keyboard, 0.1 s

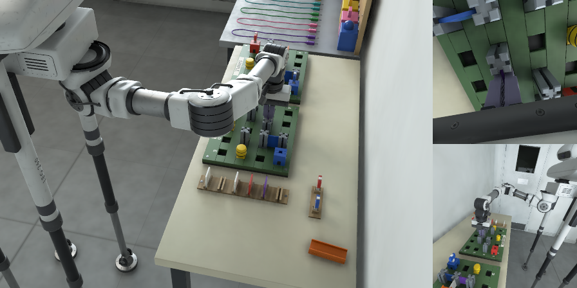R 158 932 1103, 0 100 0, -97 0 23, 3. Base. Camera 1807, 0 69 73, 100 0 0

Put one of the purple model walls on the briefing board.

> d1 z12
